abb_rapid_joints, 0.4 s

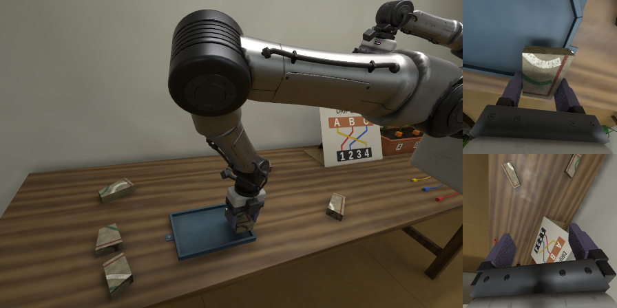R joints 107 18 -84 102 -72 89 -42, 445 23 467, 2 15 -99, 79 60 11, 94. L joints 3 97 -60 127 -127 43 62, 207 471 67, 0 0 -100, 22 -98 0, 57. Torso joints 465. Base. Camera -257 651 536, 85 -23 -47, -21 -97 10
T_ROB_R: MoveAbsJ [107.4,18.1,-84.0,101.7,-71.7,88.7,-41.9], vmax, fine, tool0;
T_ROB_R: g_MoveTo 94.0;
T_ROB_L: MoveAbsJ [3.2,97.3,-60.2,127.0,-126.7,42.5,62.0], vmax, fine, tool0;
T_ROB_L: g_MoveTo 56.6;
Set_torso [464.7];
Set_base [0.0,0.0,0.0];

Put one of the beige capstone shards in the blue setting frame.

T_ROB_L: MoveAbsJ [2.7,94.5,-60.7,124.8,-128.7,42.6,62.4], vmax, fine, tool0;
T_ROB_L: g_MoveTo 47.0;
Set_base [0.0,0.1,0.0];
